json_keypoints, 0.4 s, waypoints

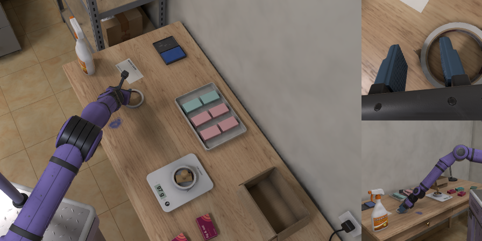R 236 819 40, -2 73 -69, 100 3 0, 43. Camera 651 -5 1415, -9 48 -87, 96 27 5
{"arm": {"points": [238.5, 731.9, 122.7, 204.4, 818.2, 40.4, 267.3, 820.0, 40.3]}}

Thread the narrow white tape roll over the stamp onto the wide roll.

{"arm": {"points": [238.9, 733.3, 105.7, 204.8, 819.9, 23.7, 267.7, 821.6, 23.6]}}
